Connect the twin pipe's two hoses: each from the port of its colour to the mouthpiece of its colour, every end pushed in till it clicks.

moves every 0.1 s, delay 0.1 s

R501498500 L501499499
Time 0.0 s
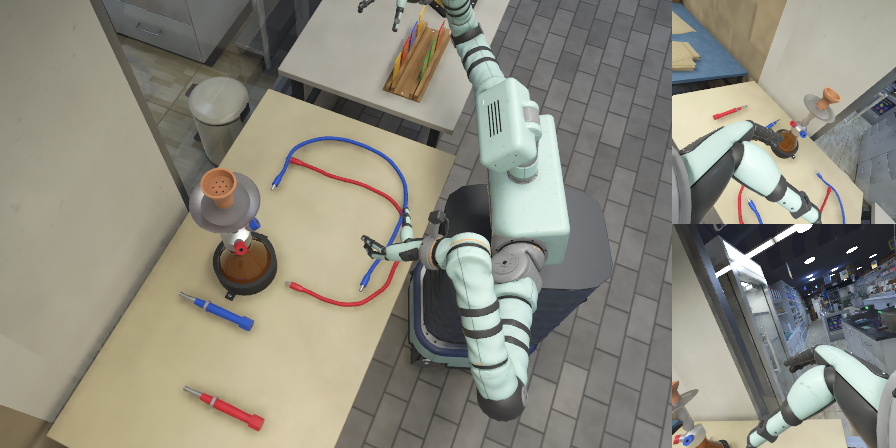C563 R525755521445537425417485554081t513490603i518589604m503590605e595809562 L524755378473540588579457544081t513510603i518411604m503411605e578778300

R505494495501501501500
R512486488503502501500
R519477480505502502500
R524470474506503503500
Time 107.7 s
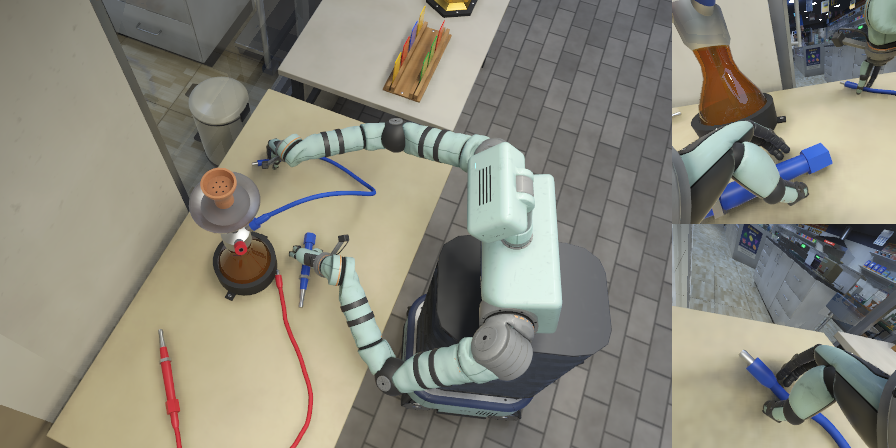C563 R451871493479598493469500595030t513518604i518561605m503561605e542827485 L480869418505579562600501491042t513489605i517434606m503434606e536856325

L500499500505500498500
Rm500499501
hold
Rt500503500i500497500m500498501 Lt500497500i500503500m500504500
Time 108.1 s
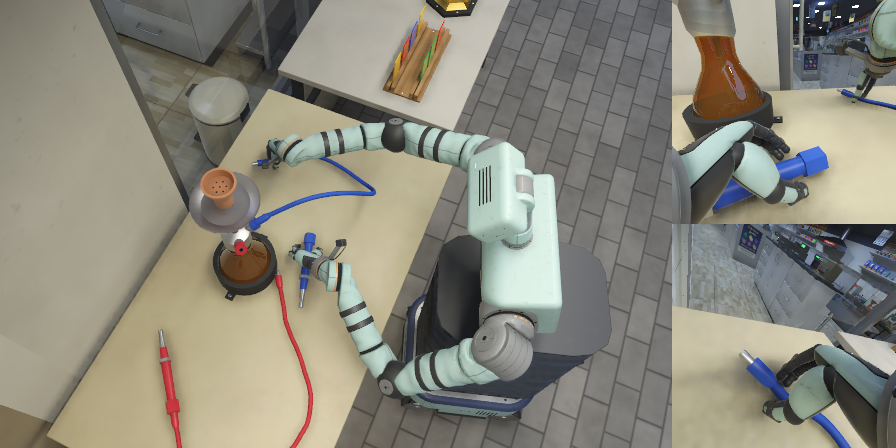C563 R451871493479598493470500595030t513518604i518561605m504561605e542827485 L480869418507574567600499491042t513489605i517434606m503434606e537857324

R501500499t500505500i500495500m500495500 L501499500t500495500i500505500m500506500
Lt500495500i500505500m500506500
Rt500504500i500495500m500494500 Lt500495500i500506500m500506500
Rt500504500i500495500m500495500 Lt500496500i500506500m500506500
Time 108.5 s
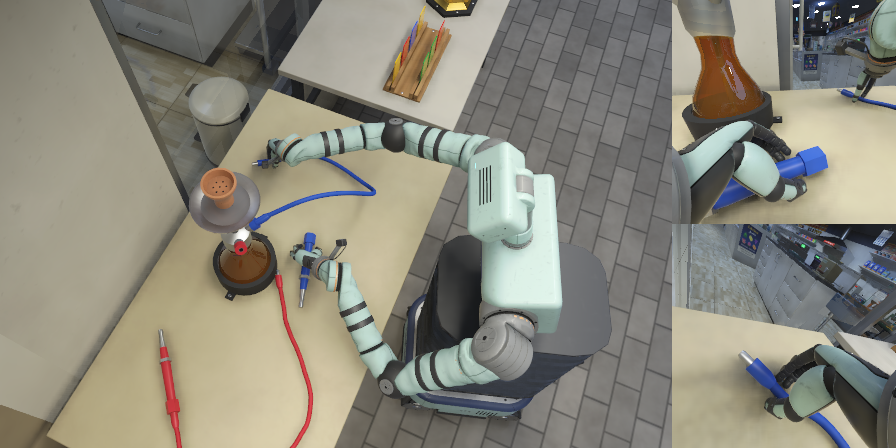C563 R451871493479598493470500595021t513523604i518556605m504557605e542827485 L480869418507574567600499491031t513484605i517439606m503440606e537857324

Ri500495500m500495500 Lt500496500i500506500m500506500
Rt500504500i500495500m500495500 Lt500496500i500506500m500506500
Rt500504500i500495500m500495500 Lt500495500i500506500m500506500
Rt500504500i500495500m500496500 Lt500495500i500506500m500506499
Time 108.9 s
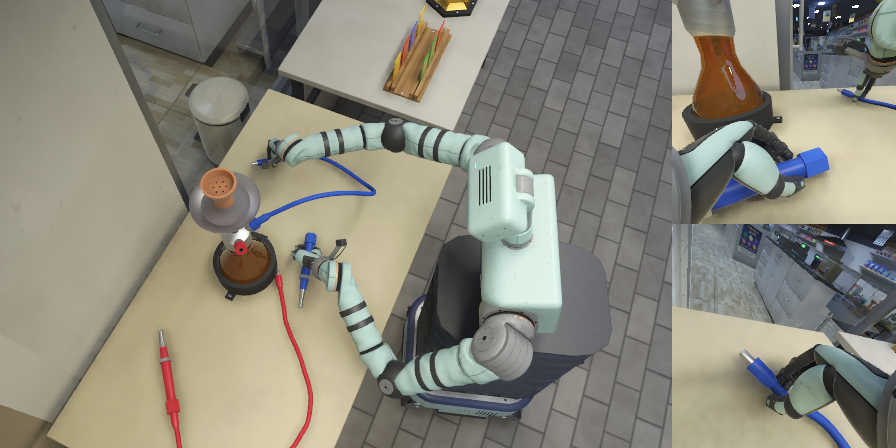C563 R451871493479598493470500595012t513527605i518550606m504551605e542827485 L480869418507574567600499491020t513479605i517446606m503447606e537857324

Rt500505500i500494500m500496501 Lt500499500i500506500m500502499
Rt500506500i500493500m500496501 Lt500496499i500503499m500503499
Rt500503499i500493499m500496500 Lt501487497i500507497m501505498
Ri499497499m500494500 Lt502479493i500511495m501508497
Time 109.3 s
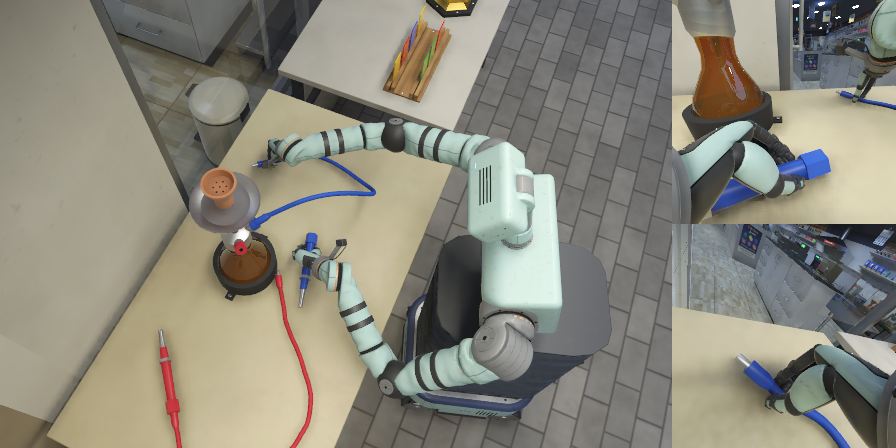C563 R451871493479598493470500595011t513524606i519547607m504549606e542827485 L480869418507574567600500491017t513479605i517450605m503448606e537857324

Rm500494499 Lt501483495i500509497m500507497
Rm500494500 Lt501483495
Rt501514496i499491497m500497498 Li499509497
Rt503533486i498479490m500491495
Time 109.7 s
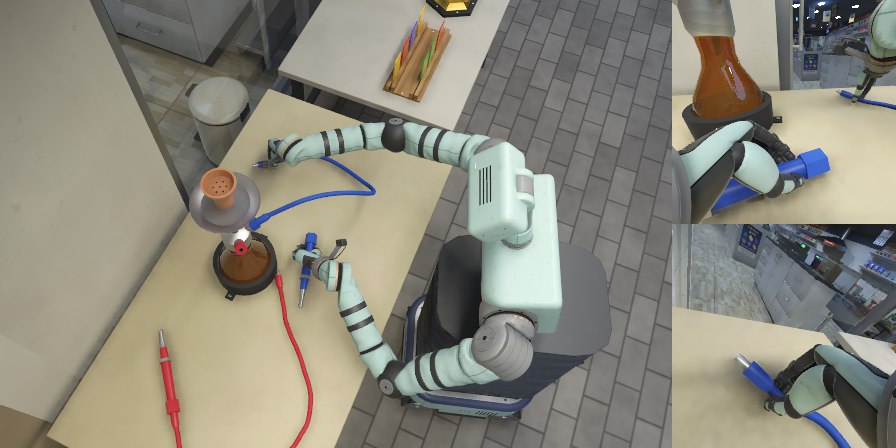C563 R451871493479598493469500595010t513523606i517546606m504546606e542827485 L480869418507574567600500491016t513478604i518450605m503448606e537857324

Rt507547472i497470481m501485491
Rt508550466i497467478m501483490
hold
hold
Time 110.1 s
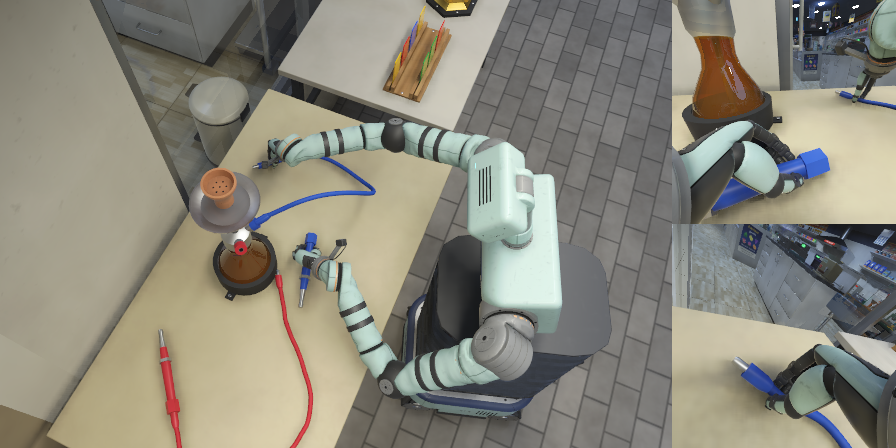C563 R451871493479598493469500595008t513525605i517545606m503546605e542827485 L480869418507574567600500491016t513478604i518450605m503448606e537857324

hold
Rt508550466i497466477m501482490
hold
hold
Rm501481489
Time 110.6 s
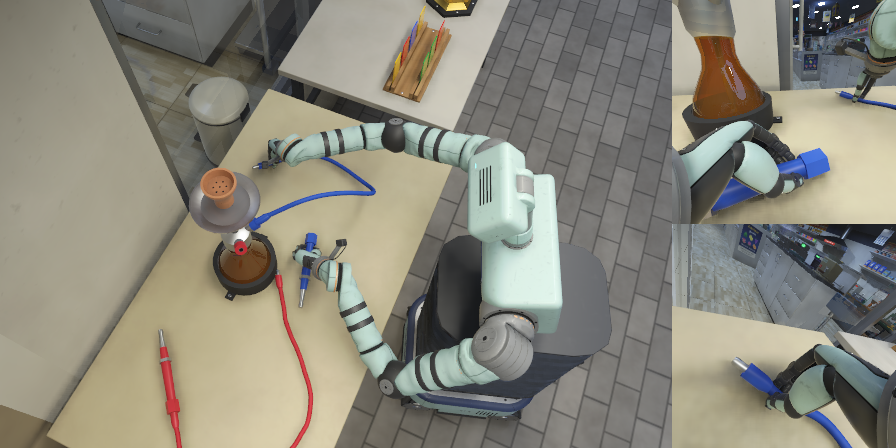C563 R451871493479598493470500595009t513525605i518545606m504547605e542827485 L480869418507574567600500491016t513478604i518450605m503448606e537857324

L501499500
hold
hold
R502495499499500504500
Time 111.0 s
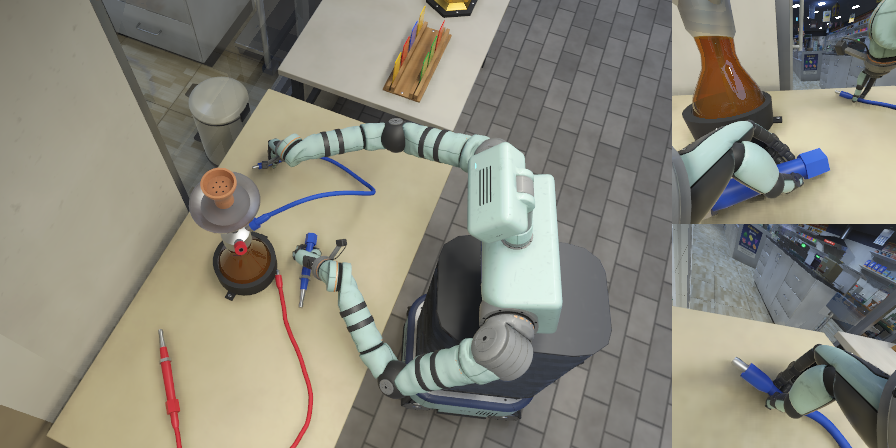C563 R451871493479598493470500595009t513525605i518545606m503547605e542827485 L480869418507574567600500491016t513478604i518450605m503448606e537857324

R504489499497499509500e510500515
R506483498496499513500t508549469i497467479m501482490 Lt501482495i499510496m501508497
R508479495495498515500t506544475i497471483m501484491 L501499500t502480494i499512496
R511478491495496515500t505539481i498475487m501486493 Lt501482495i499510496
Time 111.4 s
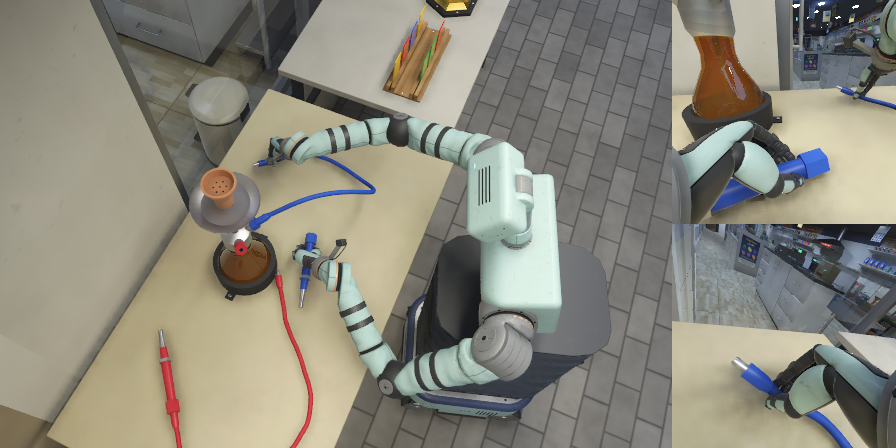C563 R452866492465593489468500595009t513525605i518545606m504547606e549828494 L480869418507574567600499491016t513478604i518450605m503449606e537857324

R514478488495493514500t506543477i497472484m501484492
R516481484496489511500t507547472i497469481m501483490 Lt501484495m501507497
R518486481497486506500t508551467i497466478m503482490 Lt502481494m501508497
R517490481499484502500t508552465i496465477m503482489 Lt502479493i500512496
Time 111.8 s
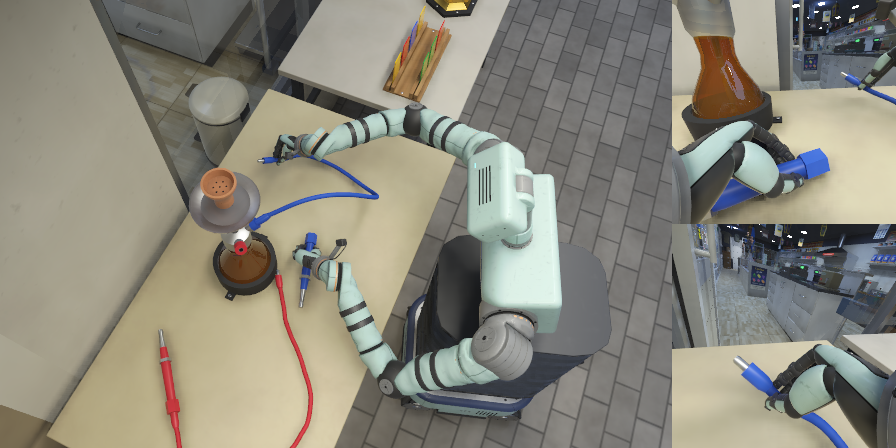C563 R457858486451584477457499590009t513524605i518544606m503546606e560828503 L480869419507574567600500491016t513478605i517450605m504449606e537857325

R516494482500483500500 Lt502481494i500510496
R515496483500483498500m501481488 Lt501483495i500509497m500507497
R513497484501482497500t508553464i495466476m502481488 Li499509497
R513498485502482498500e507490508
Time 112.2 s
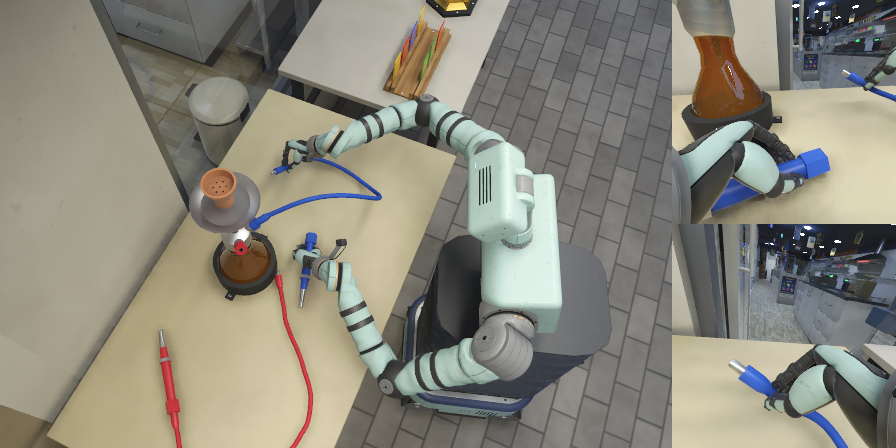C563 R464856478458584466435499576009t513523606i518543606m503546606e566826508 L480869419507574567600500491016t513478605i518450605m504448606e537857325

R513499485501483498500
R513500485501483498500 Lt501481494i499511496m500508497
R512500485502483498500 Lt501483495i499509497m500507497
R512501484503483498500 Lt502481494i499511496m500508496
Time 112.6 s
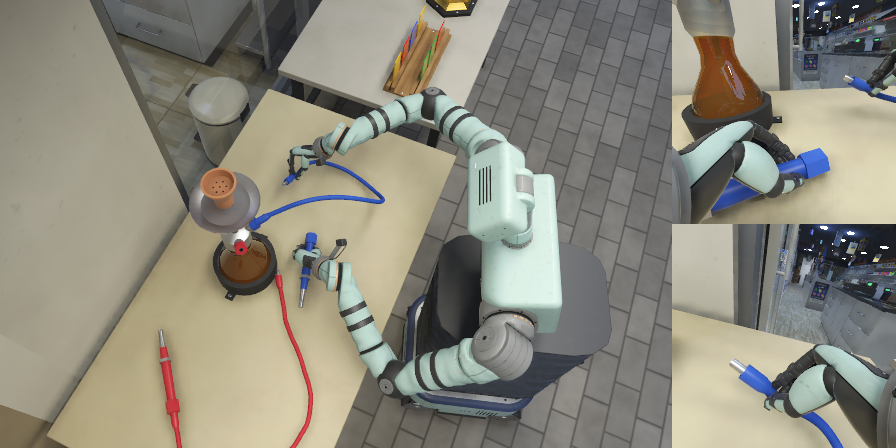C563 R470857471471586458418499557009t513523606i518543606m503545606e569822511 L480869419507574567600500491016t513478604i518450605m503448606e537857325

R512502483503483498500 Lt502479493i499512495m500509496
R513503483504483498500 Lt502477492i499513495
R513503482505483498500
R513504479506484498500
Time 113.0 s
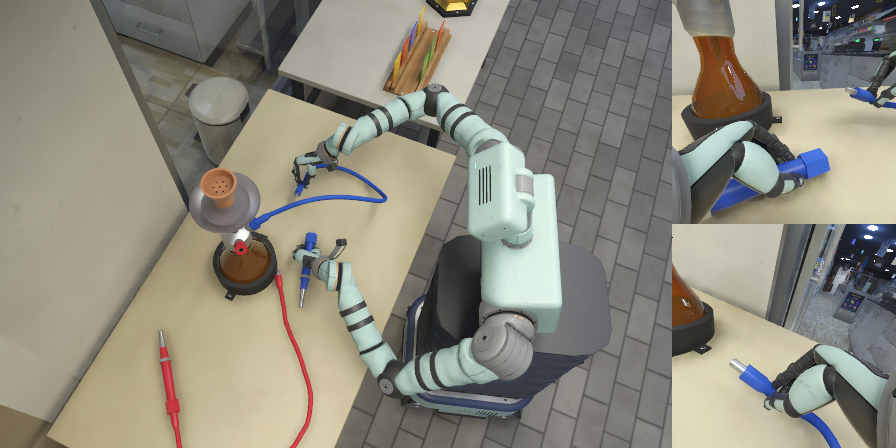C563 R476859464484589458406499534008t514523606i518543606m503545606e570821512 L480869419507574567600500491015t513477604i517450605m503449606e537857325

R513507477508485498500
R512509477511488498500
R511510477513491498500
R507509482512494498500
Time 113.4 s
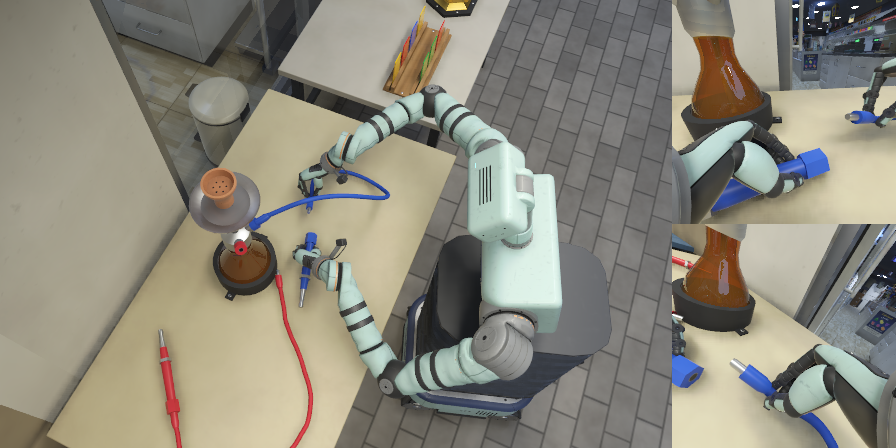C563 R481863455495595469401499514009t514523606i518543606m503545606e566822509 L480869419507574567600500491015t513477604i517450605m503449606e537857325

R504507487511496498500
R503505490510498499500
R502504492509499499500m502481488
R502503493509499499500
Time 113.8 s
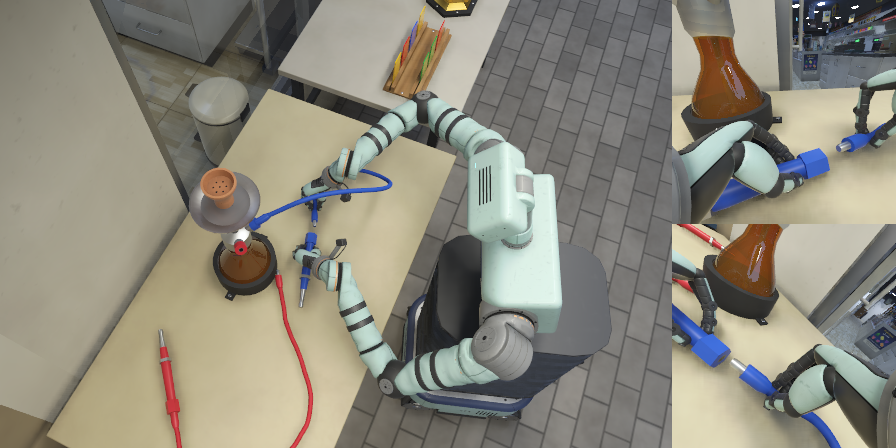C563 R483867450498599484400500509009t514523606i518543606m503545606e561824506 L480869419507574567600500491015t513477604i517450605m503449606e537857325

R501503494509499500500
R501502494508499500500
R501502495507500499500
R501500497505500499500
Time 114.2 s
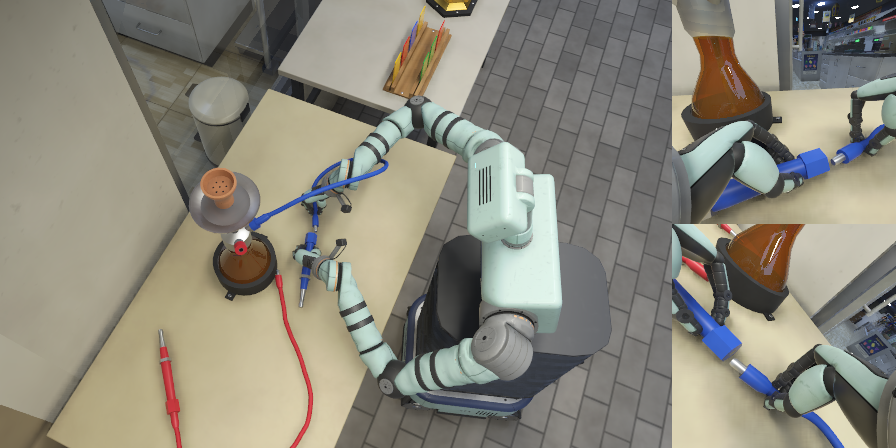C563 R483869448499600497400499507009t514523606i518543606m503546606e557825503 L480869419507574567600500491015t513477604i517450605m503449606e537857325

hold
hold
hold
hold
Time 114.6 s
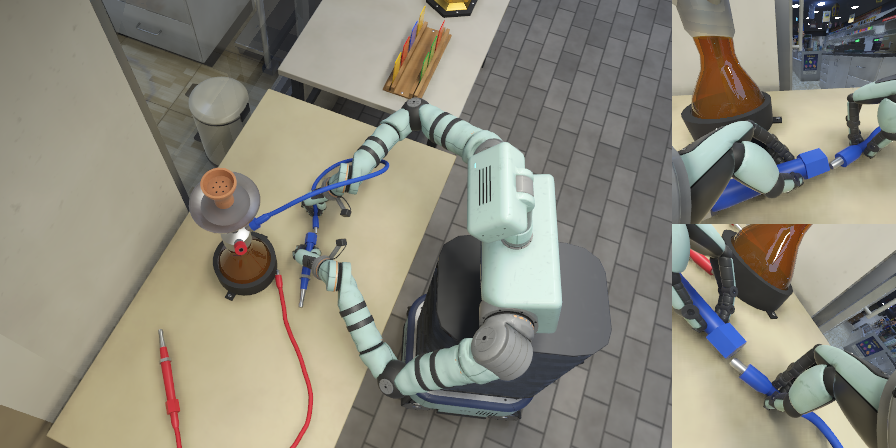C563 R483870448500600500400500507009t514523606i518543606m503546606e557825502 L480869419507574567600500491015t513477604i517450605m503449606e537857325

hold
R500499500
hold
hold
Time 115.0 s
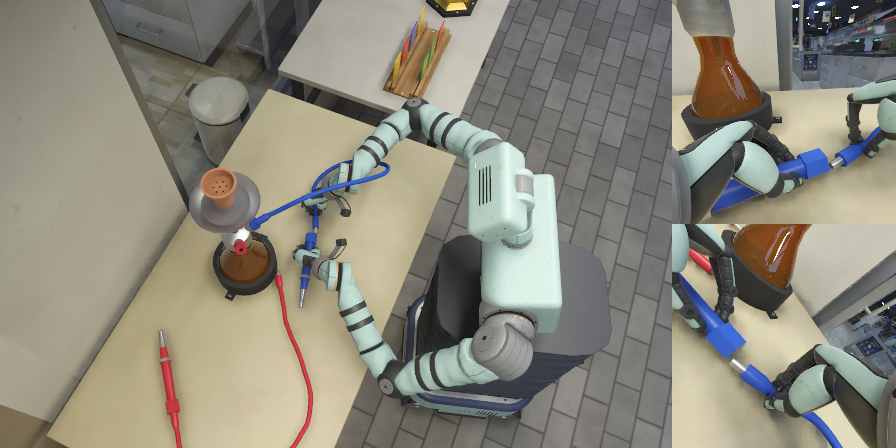C563 R483870448500600500400500507009t514523606i518543606m503545606e557825502 L480869419507574567600500491015t513477604i517450605m503449606e537857325

Lt501478492m501510496
hold
hold
R501498499500503501500
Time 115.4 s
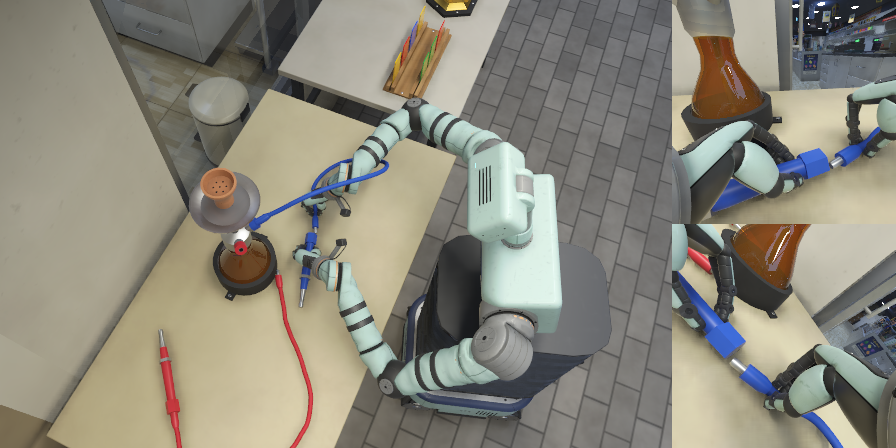C563 R483870448500600500400500507009t514523606i518543606m503546606e557825502 L480869419507574567600500491015t513477604i517450605m503449606e537857325

R500498499499506501500
R500497499498507500500
R501497499499507500500
R501498499499507500500
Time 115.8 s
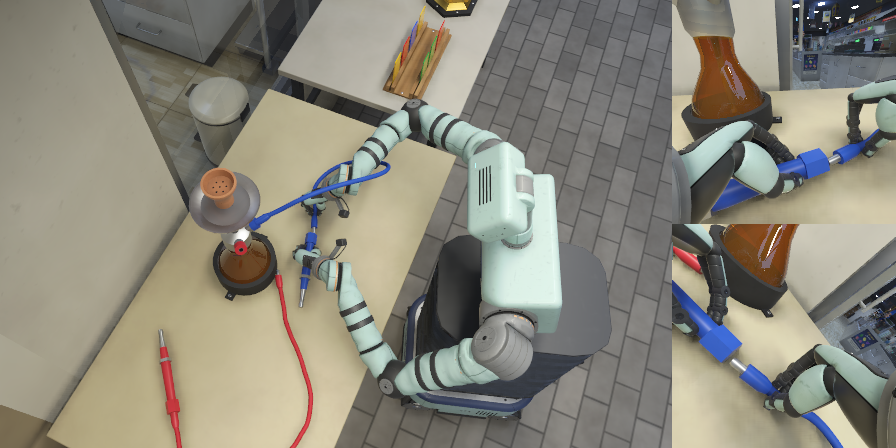C563 R483869448499600497401500516009t514523606i518543606m503546606e556826501 L480869419507574567600500491015t513477604i517450605m503449606e537857325

R501498499499506500500
hold
R500498499500501500500
hold
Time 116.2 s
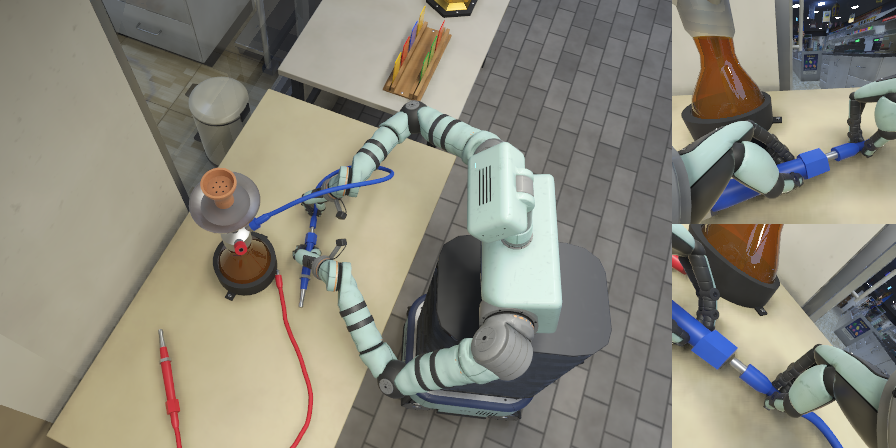C563 R483869448499600496403500523009t514523606i518543606m503546606e556826501 L480869419507574567600500491015t513477604i517450605m503449606e537857325

hold
R502498499501502500500
R503498498502504500500
R503498496502504500500
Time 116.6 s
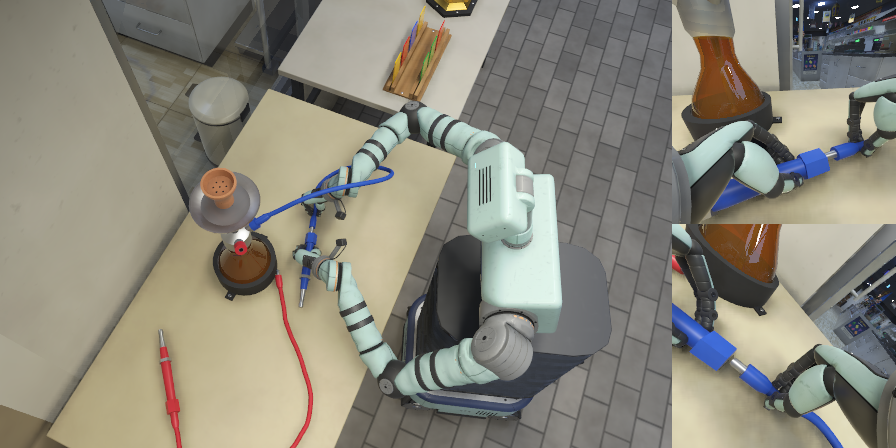C563 R483869448499600497403500526009t514523606i518543606m503546606e555826500 L480869419507574567600500491015t513477604i517450605m503449606e537857325

R503498495502503500500
R501498493
R500498490
R500498489
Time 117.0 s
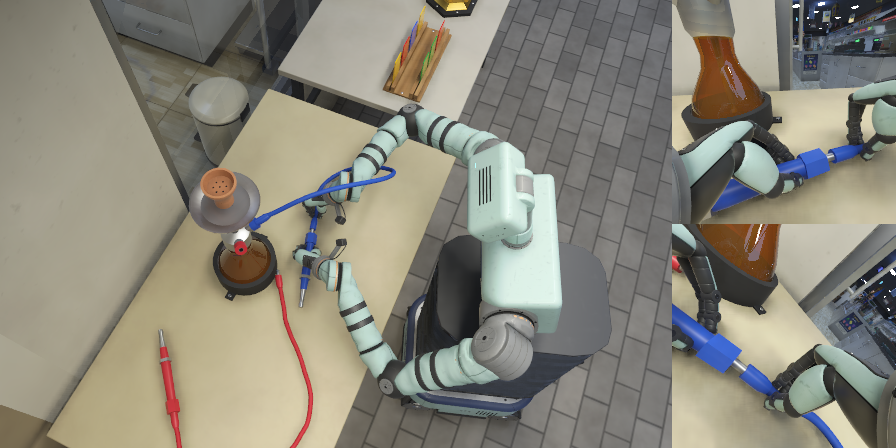C563 R483869445499600499404499529009t514523606i518543606m503546606e553827498 L480869419507574567600500491015t513477604i517450605m503449606e537857325

R500498488500501500500
R499498487
R499498486500502500500
R500498485
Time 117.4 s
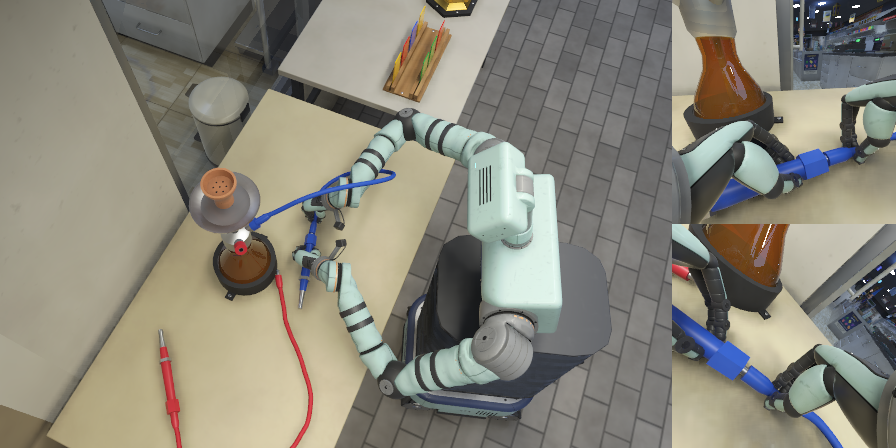C563 R483870441499600499405499531009t514523606i518543606m503546606e550829494 L479869418506575566600500491015t511477604i517450605m503448606e537857324

R500498485500502500500
R500497488
hold
hold
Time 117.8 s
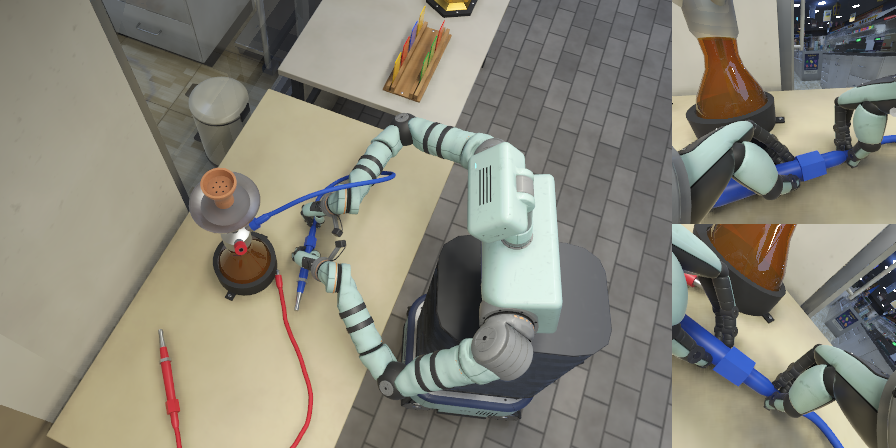C563 R482869438499600500406499533009t513523606i518543606m503546606e548829492 L479869417506575566600499491015t508477604i516450605m503448606e537857324

hold
R501498499499499500500
R502498504499498500500
R502498507499497500500
R502498509499497500500
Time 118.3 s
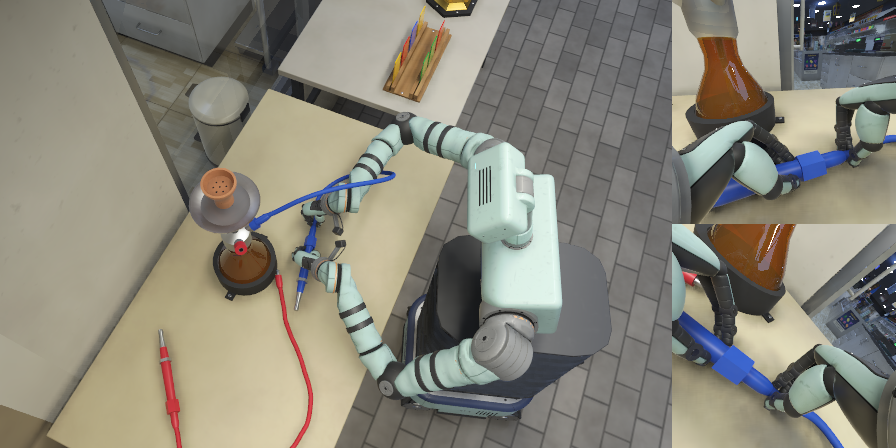C563 R483870440499600499405499531009t514523606i518543606m503546606e550829495 L480869418507574567600499491015t509477604i517450605m503448606e537857324

R502498506i495466476
hold
hold
hold
Rt507553466i495466477 Lt502483495i500510496m501507497
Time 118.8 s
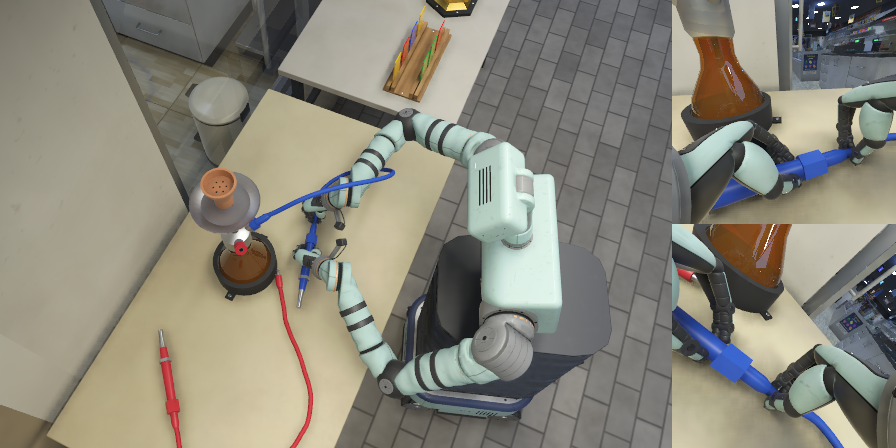C563 R483869442499600498404499529009t514523606i518544606m503546606e551828496 L480869419507574567600500490015t511477604i517450605m503448606e537857325

Rt505543477i497476486m501488492 Lt501494499i500504499m500503499
Rt501517494i499500498m500503497 Lt500501500i500499500m500499500
Rt499497499i500517501m500513499 Lt500501500
Rt499493499i499517499m499514499 Lt500501500i499498500m500498500
Rt499490499i500516498m499513500 Lt499502500i499498500m500498500
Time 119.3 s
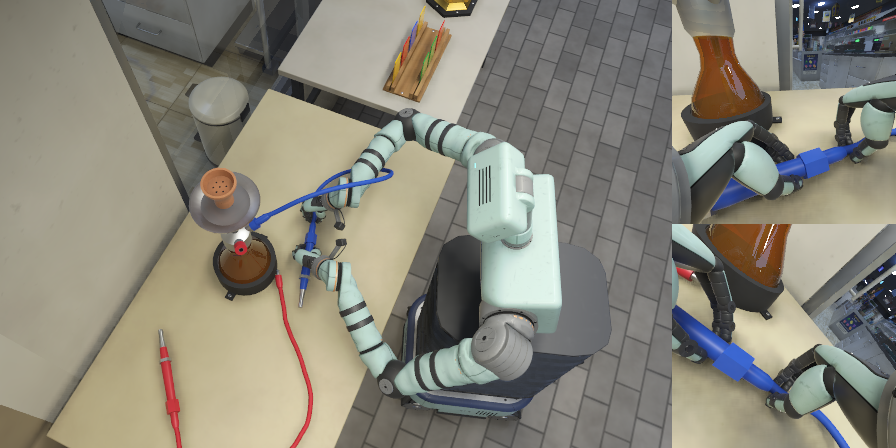C563 R483870442499600498404499529020t513523604i518556606m504556605e552828496 L480870419507574567600499491020t511479604i517448606m503446607e537857325

Rt499494500i500506499m500506500 Lt500505500i500493500m500493500
Rt500498500i500501500m500501500 Lt501510500i500487499m500488499
Rm500498500 Lt501507500i501489500m500491499
Lt501503500i501494500
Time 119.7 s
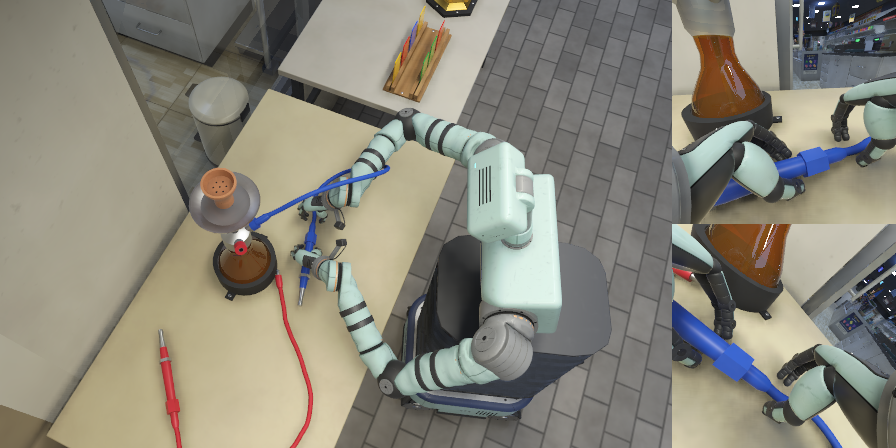C563 R483869442499600498404499529031t513518604i518562605m503562605e552828496 L480870419507574567600499491038t512487604i517437605m503436606e537857325

Ri500499500 Lt501499500
hold
R500497501 L501497498
R499491507 L500489492e494494492
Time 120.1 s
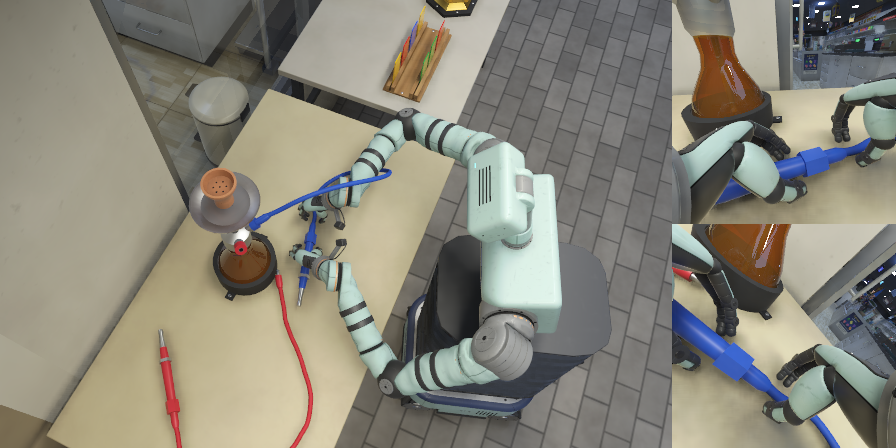C563 R483869442499600499404499529030t513518604i518561605m503561605e552828496 L480869418507574567600499491038t512486604i518435605m503435606e537857324

R498484514500499500500 L499480484500500501500t500497500i500503500m500504500
R496480519500497500500 L498476479498498504500t501494499i500504499m500503499
R493479521500496500500e505483512 L498476478496495506500t502478495i500514497m501508498
R491479522500495500500 L497482483495493509500t500497500i500502500m500502500
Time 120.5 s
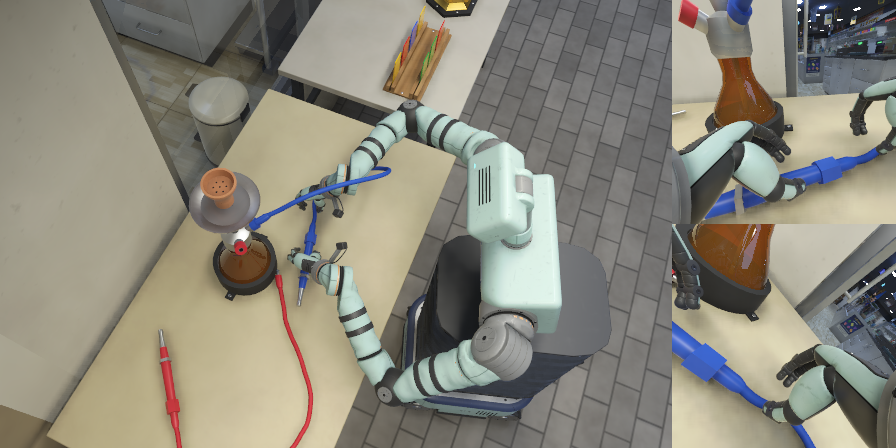C563 R481862450499600498403500525030t513518604i518561605m503561605e554822501 L479860410500576564600505494026t513479603i518441604m503439605e535854318

R489478523500494500500 L496488489494491511500t501483496i500511498m500507499
R487475526500493500500 L496488490492490512500t499509503i500495502m500498501
R485470528500492501500 L495486488491490511500t499509502
R487464524500491503500 L493483485490490509500t499512502i500493501
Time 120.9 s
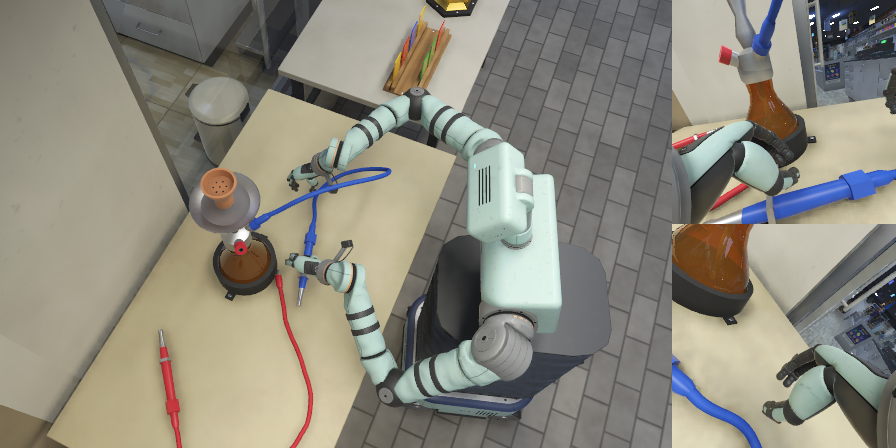C563 R474851462499600498401499515030t513518604i518561605m503561605e557815506 L475855405478581554597521507022t513476604i518442605m503441605e536856320

R490458517500492505500 L491482483489491506500
R494455511500493508500 L489485481487492500500
R497453505500493512500 L487489481486494495500
R500454501499494514500 L487495484486495492500
